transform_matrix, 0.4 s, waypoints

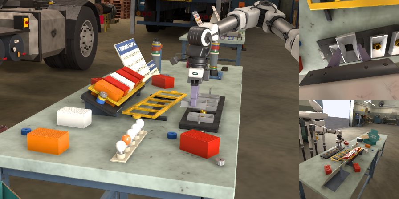R 629 -6 70, 1 1 -100, 2 -100 -1, 49. Base. Camera 491 1375 427, 20 -95 -25, -97 -22 4
matrix: 1.000 0.024 0.012 0.629 0.024 -1.000 0.006 -0.006 0.012 -0.005 -1.000 0.070; gripper: 0.049
base: 0.000 0.000 0.000

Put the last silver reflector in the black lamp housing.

matrix: 1.000 -0.002 0.004 0.598 -0.002 -1.000 0.002 -0.034 0.004 -0.002 -1.000 0.063; gripper: 0.045
